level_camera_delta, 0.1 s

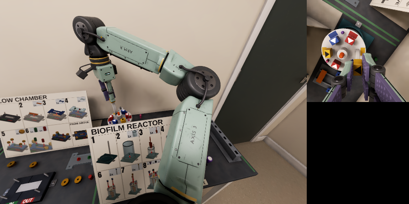R -190 259 387, 0 100 0, -66 0 75, 13. Base. Camera 542, 0 60 80, 100 0 0

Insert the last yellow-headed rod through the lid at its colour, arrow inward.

R500545500500500500487 B500500500
